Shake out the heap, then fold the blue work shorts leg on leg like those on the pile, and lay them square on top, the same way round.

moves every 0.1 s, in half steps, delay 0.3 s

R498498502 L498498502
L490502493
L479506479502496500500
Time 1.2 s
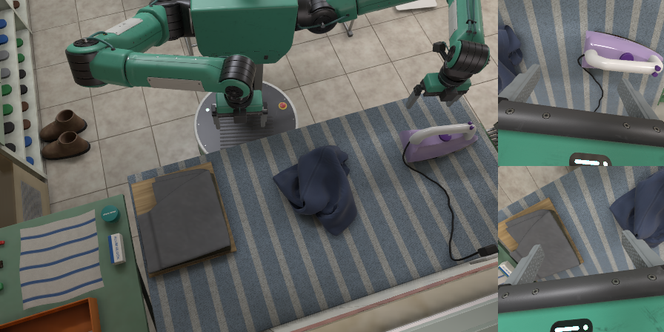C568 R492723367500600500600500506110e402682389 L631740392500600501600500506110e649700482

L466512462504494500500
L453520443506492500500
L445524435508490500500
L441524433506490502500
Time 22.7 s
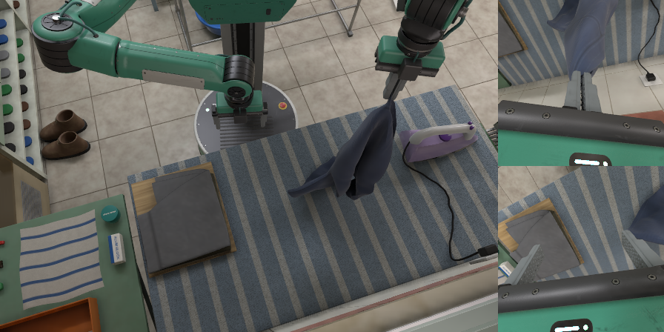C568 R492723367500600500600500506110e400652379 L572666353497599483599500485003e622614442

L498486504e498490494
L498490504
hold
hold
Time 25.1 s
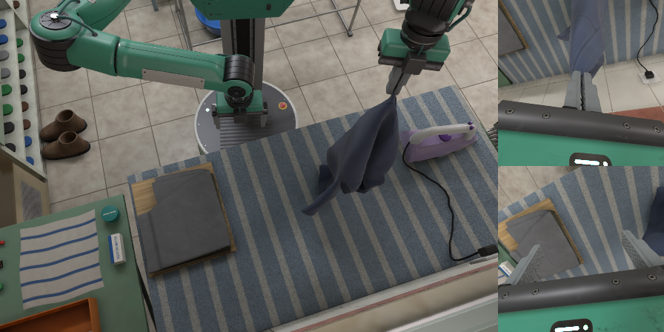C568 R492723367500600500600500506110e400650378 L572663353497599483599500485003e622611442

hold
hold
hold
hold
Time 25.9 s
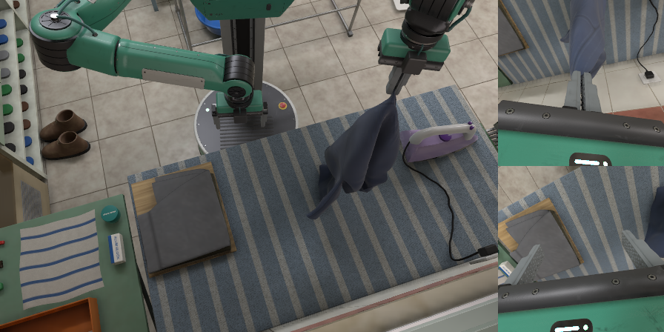C568 R492723367500600500600500506110e400650378 L572663353497599483599500485003e622611442

hold
hold
hold
hold
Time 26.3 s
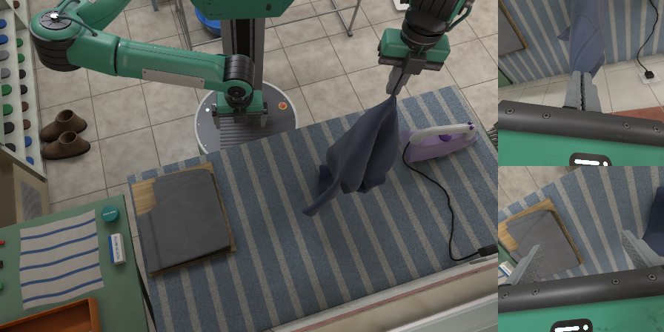C568 R492723367500600500600500506110e400650378 L572663353497599483599500485003e622611442

hold
hold
hold
hold
hold
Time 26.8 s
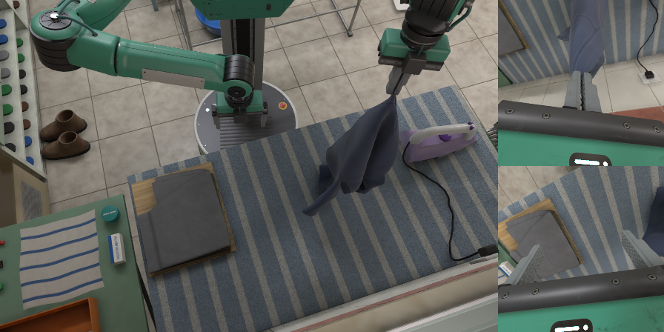C568 R492723367500600500600500506110e400650378 L572663353497599483599500485003e622611442

hold
hold
hold
hold
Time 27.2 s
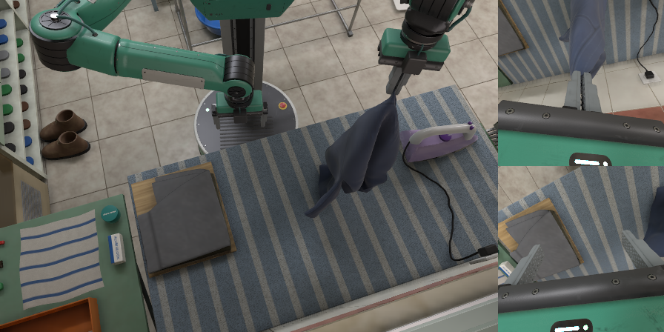C568 R492723367500600500600500506110e400650378 L572663353497599483599500485003e622611442

R496498504496494496500 L498490504500494500500
R496498504490490493500 L498484504500488502500
R496498504487484489500 L496478506502482502500e495500490
R496498504483480485500 L496472506504476502500e495504484
R496500504481478483500 L496472506504472502500e491498487
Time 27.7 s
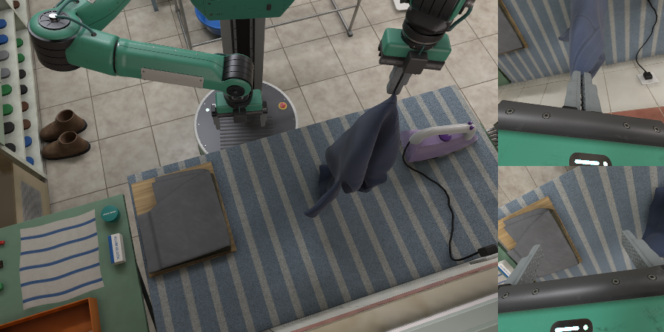C568 R491723367503600497599498510110e399651379 L572662353497599484599501489003e622610442

R496500504481478485500 L496470506504472502500e486490491
R496498504481478485500 L496470506504474502500e489496489
R496498504481478483500 L498470506504474502500e495502486
R496498504481478483500 L498472506504474502500e493500488
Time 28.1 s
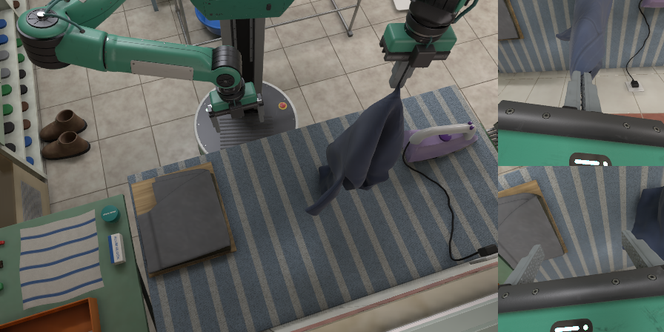C568 R491723367515598485596489526110e391652381 L572657354498599486600503509003e621609441

R498498504481476485500 L498470506504472502500
R498498506481478485500 L498470506504474500500
R496498506481478485500 L498470506504474500500
R496498506481478485500 L496470506504474502500e491496489
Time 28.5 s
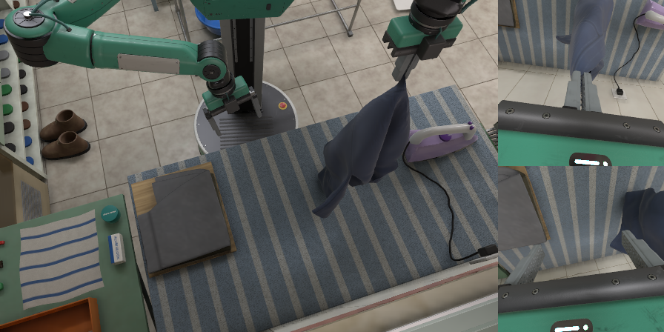C568 R491723368531591474587483546110e383655385 L572650354499599490595504531003e619609440

R498498506481478483500 L496470506502474502500e497506484
R500496506481478483500 L500472506504472502500e493502488
R498496506481478485500 L500472506504472502500
R498496508481478485500 L498470508504474502500
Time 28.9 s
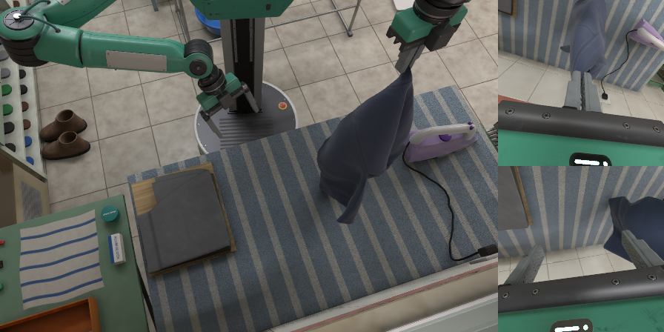C568 R490722368545584469577481561110e374660389 L571645355500600492588504547003e617607439

R495496510481478485500 L496470508504474502500
R495496510481476485500 L496470506504474502500
R498496508481476483500 L498470506504474500500
R498496508483478483500 L500472506504474502500
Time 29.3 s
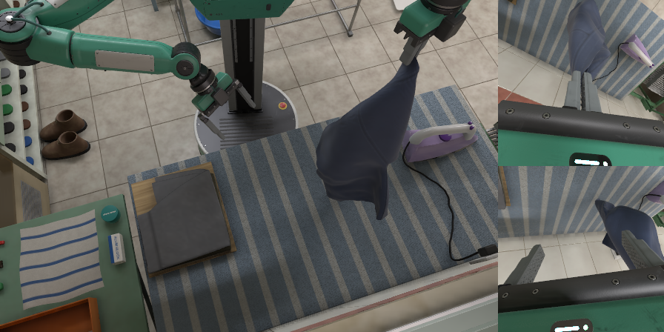C568 R490722370561572466562484577110e366666395 L571639356499600496575504566003e614605439

R498496508483478485500 L500472506504474502500e493500488
R497496510481478485500 L500472506504474502500e497508482
R497496510481478483500 L500472506504474502500e491502485
R497496510481478483500 L498470506504474502500
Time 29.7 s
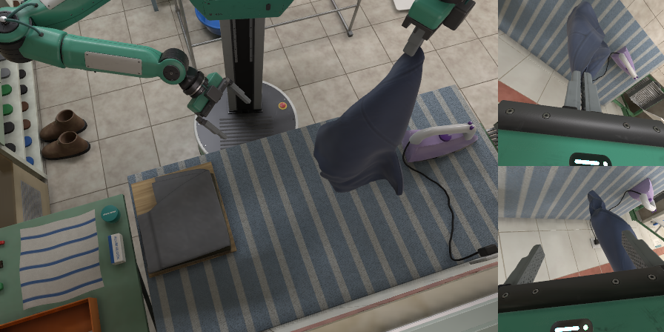C568 R489721371573561468548488587110e359671401 L571634356498600499562502578003e612603438

R495496510481478485500 L496470506504474500500
R495496510485482487500 L498476506502478500500
R498496506490488491500 L500482506500484502500
R502498504494494496500
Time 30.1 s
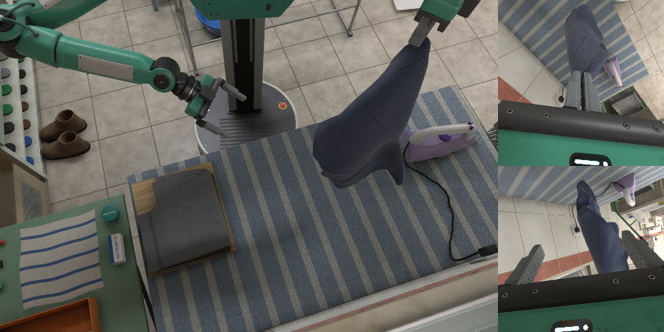C568 R489721372584547474531497595110e354673406 L571628357496600502546500589003e609602437

L502496502500498500500
hold
hold
hold
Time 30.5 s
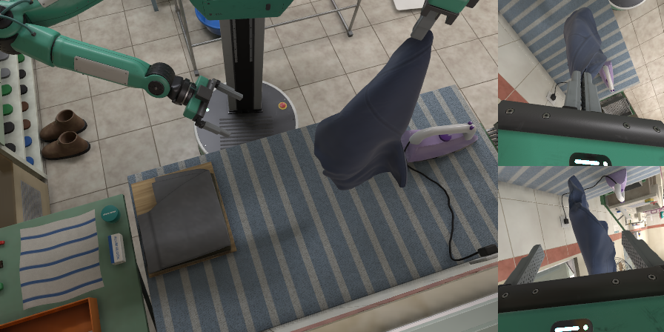C568 R488720373588542476526500597110e353672407 L571626357495600502539500592003e608601438

R500498504
R500498506 L502498506
R502498508 L502498506
R502498506
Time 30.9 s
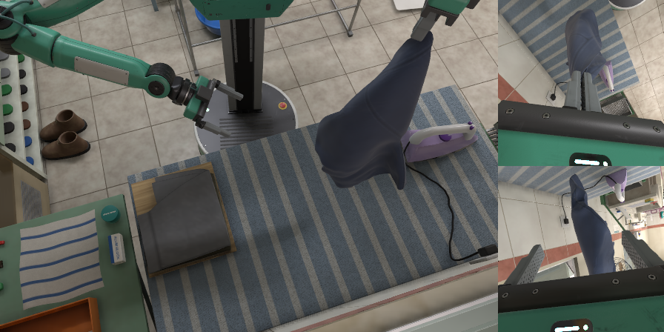C568 R488720373588542476526500597110e353672407 L570626357495600502539500592003e608601438

hold
hold
hold
hold
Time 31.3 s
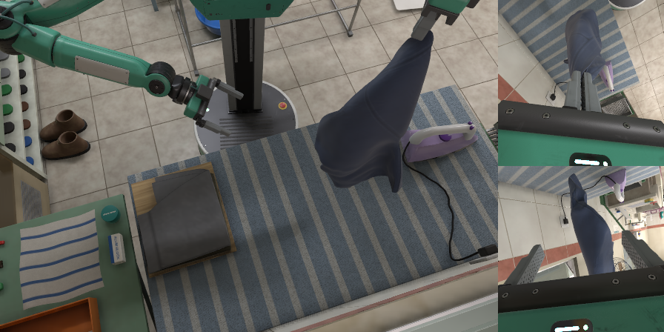C568 R488720373588542476526500597110e353673407 L571626357495600502539500592003e608601438

hold
hold
hold
hold
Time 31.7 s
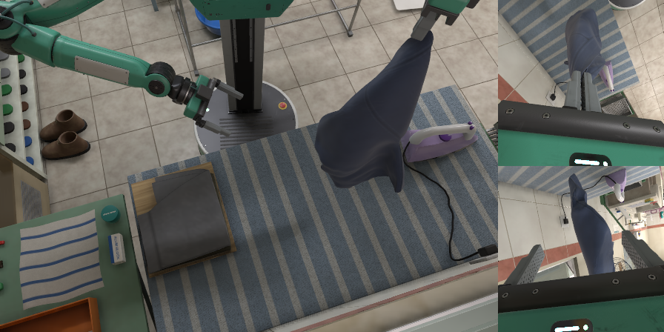C568 R488720373588542476526500597110e353673407 L571626357495600502539500592003e608601438

hold
hold
hold
hold
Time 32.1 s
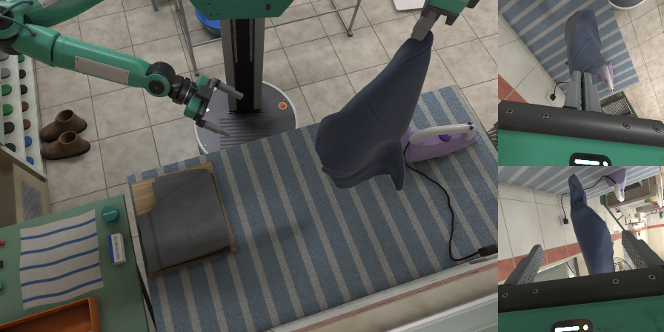C568 R488720373588542476526500597110e353673407 L571626357495600502539500592003e608601438

hold
hold
hold
hold
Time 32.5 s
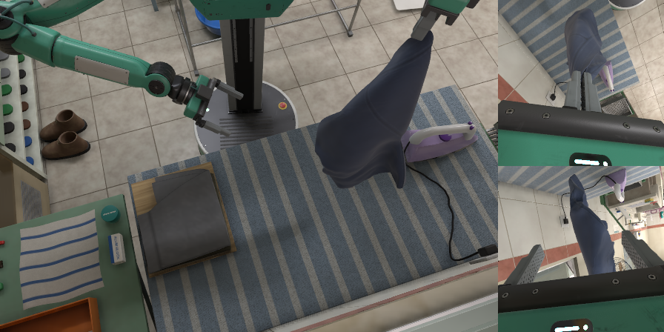C568 R488720373588542476526500597110e353673407 L571626357495600502539500592003e608601438

hold
hold
hold
hold
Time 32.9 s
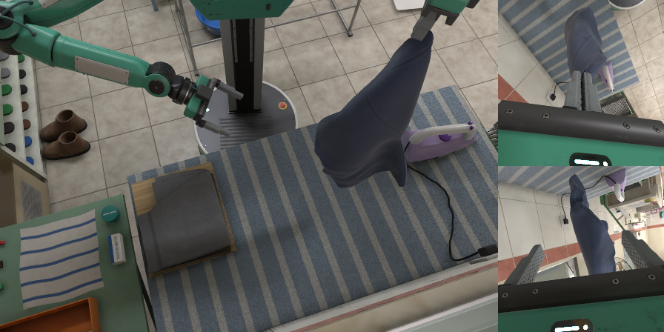C568 R488720373588542476526500597110e353673407 L571626357495600502539500592003e608601438

hold
hold
hold
hold
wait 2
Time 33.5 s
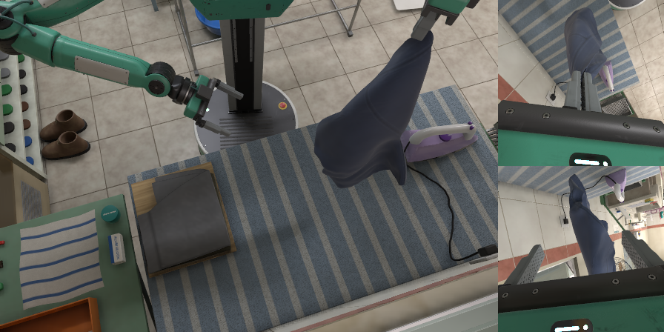C568 R488720373588542476526500597110e353673407 L571626357495600502539500592003e608601438

hold
hold
hold
hold
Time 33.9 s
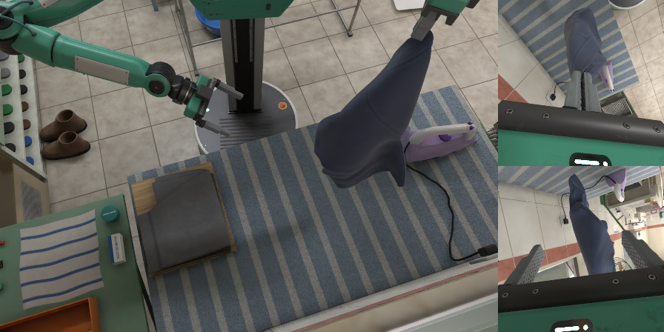C568 R488720373588542476526500597110e353673407 L571626357495600502539500592003e608601438

hold
hold
hold
hold
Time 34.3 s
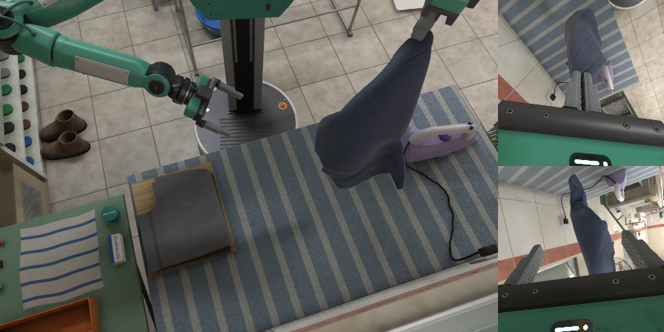C568 R488720373588542476526500597110e353673407 L571626357495600502539500592003e608601438

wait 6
R506498504 L500498504500492500500
R510496507500502500500 L502498502500484500500
R516496509500504500500 L504498500500476500500e498502492
R519496511500506500500 L504498500500470500500
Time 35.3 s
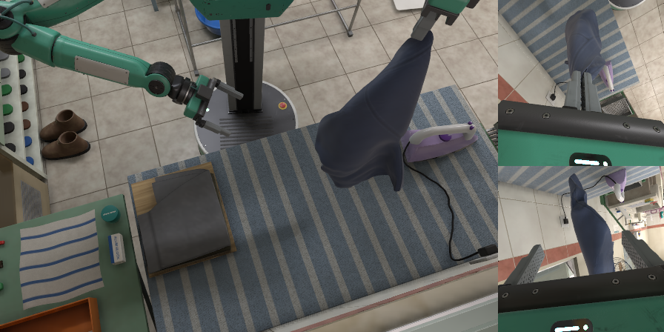C568 R489720373588542476526500597110e353673407 L571626357495600502539500592003e608601438

R521494511500506500500 L504498500500468500500
R521494511500506500500 L504498500500468500500e498500496
R521494511500506500500 L504498500500466500500
R521494511500506500500 L506500498500466500500
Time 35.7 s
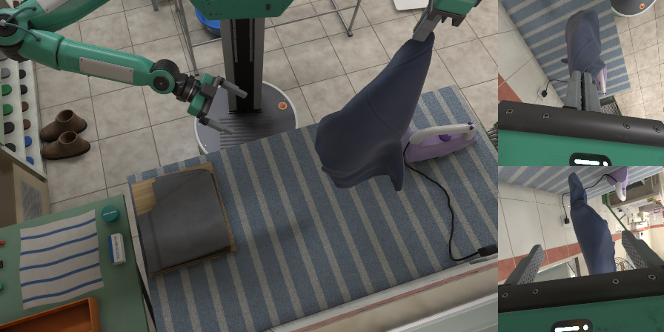C568 R492720375587542474529500596110e355681405 L571627357495600501520500598003e608600438

R521494511500506500500 L504500498498468498500e498502496
R519494511500508500500 L504498500498468500500
R519494511500506500500 L504498500500468500500
R519494511500506500500 L506500500500466500500e496500496
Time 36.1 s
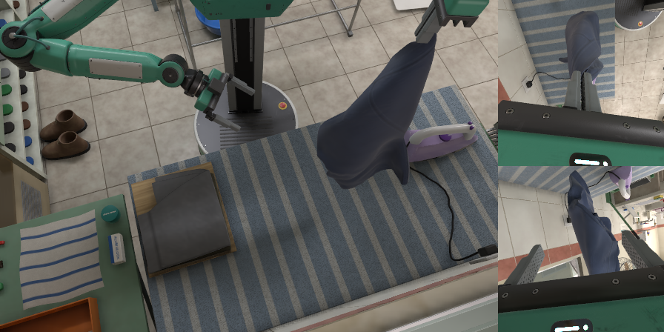C568 R497719376585542470533500594110e358687402 L573627356495600500495500600003e609600439

R521494511500506500500 L504500500500466500500
R521494511498506500500 L504500498500466500500e498502494
R521494511498506500500 L504498498500468500500
R519494511500506500500 L504498500500468500500e498502494
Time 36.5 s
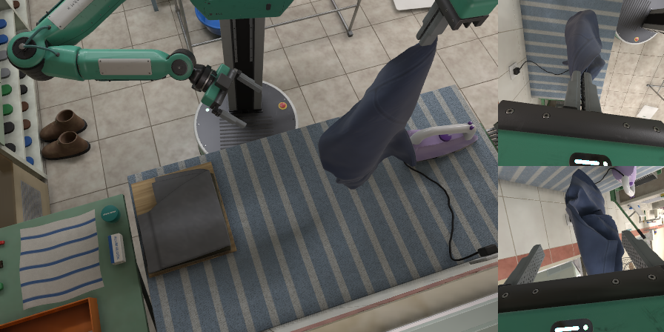C568 R501718378584543466538500592110e363692398 L574628355495600499471500596003e609600439

R519494511500506500500 L504498500500466498500
R519494511500506500500 L504500500500466498500e496502494
R520494509500506500500 L502498500498468500500
R519494511500506500500 L502498500498468500500
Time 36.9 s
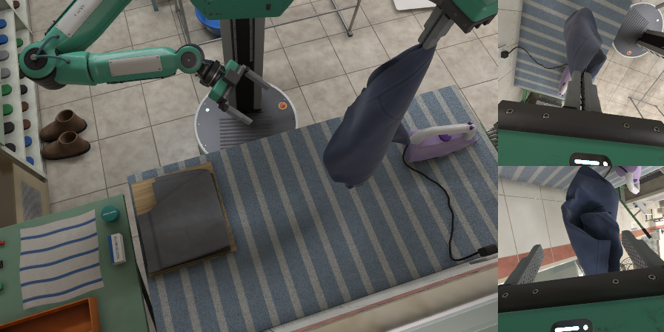C568 R506717380582543462542500591110e369696395 L575628354495600498448499585003e608600439

R515494511 L502498500500474500500e498502494
R510496509500504498500 L502498502500482500500
R506498504 L502498502500490500500
hold
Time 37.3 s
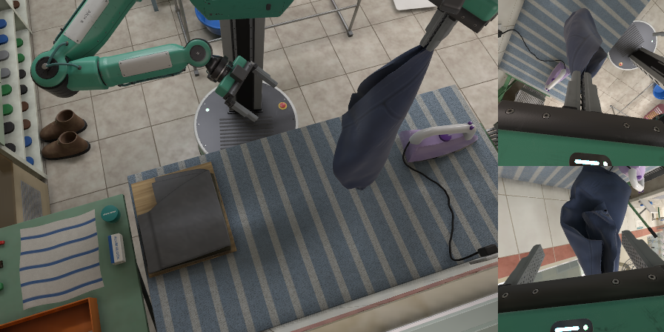C568 R510716382580543458546500589110e375699391 L576629353497600496429500570003e609600439

hold
hold
hold
R498498502
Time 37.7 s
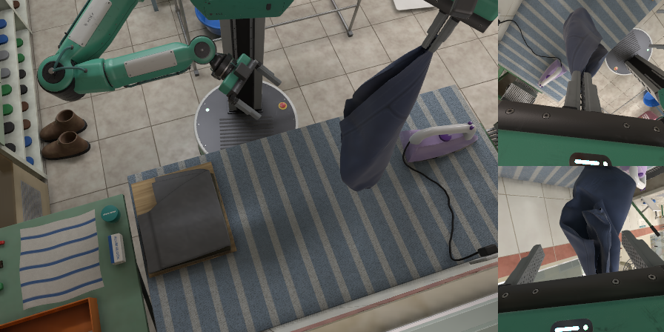C568 R511716382580542457547500588110e376700391 L576629353497600496425500566003e609600440

hold
R498498502
hold
R498498502
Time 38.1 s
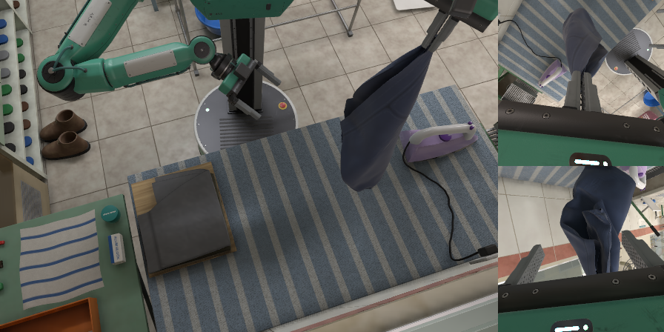C568 R511716382580542457547500588110e376700391 L576629353497600496425500566003e609600439

hold
hold
hold
hold
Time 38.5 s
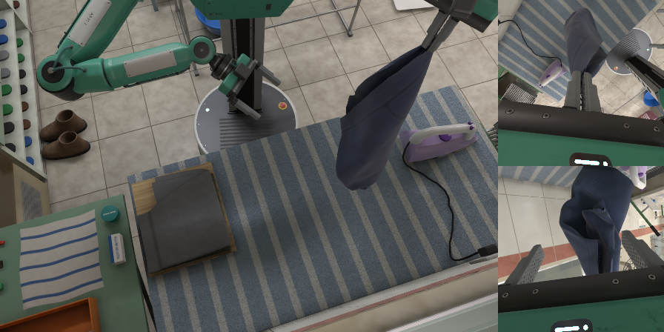C568 R511716382580542457547500588110e376700391 L576629353497600496425500566003e609600439

hold
hold
hold
hold
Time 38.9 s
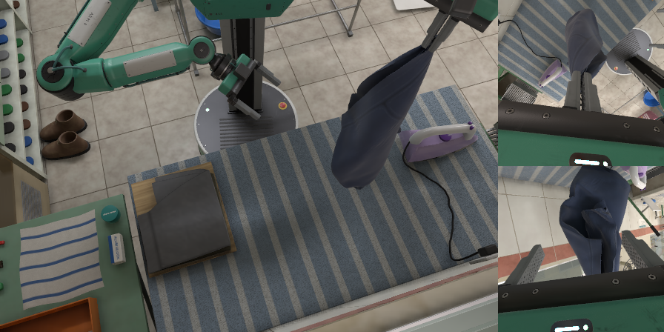C568 R511716382580542457547500588110e376700391 L576629353497600496425500566003e609600439

hold
hold
hold
hold
